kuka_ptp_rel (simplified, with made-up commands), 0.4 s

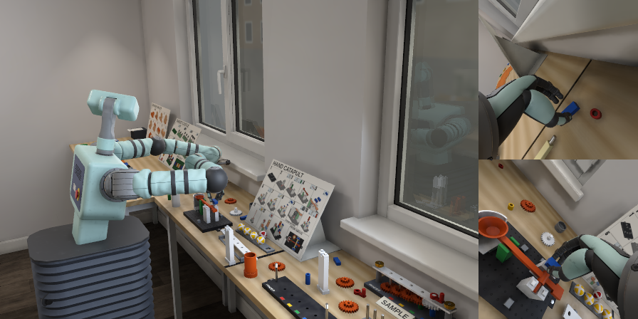R joints 94 47 -74 115 86 -99 118, 509 -35 108, -8 4 -100, 99 6 -8, 11, tips 14 29 104, 19 53 104, 4 52 103. L joints 91 46 -89 45 93 -95 130, 694 387 38, 0 0 -100, -23 -97 0, 30, tips 12 -19 104, 18 -61 105, 3 -61 105. Torso joints 168. Base. Camera -231 -1771 816, 43 86 -27, 89 -46 -3

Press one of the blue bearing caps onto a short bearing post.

R: PTP_REL {A1 -0.13, A2 -0.50, A3 -1.01, A4 0.61, A5 -1.76, A6 -1.04, A7 1.95}
R: GRIP(0.0)
L: GRIP(29.8)
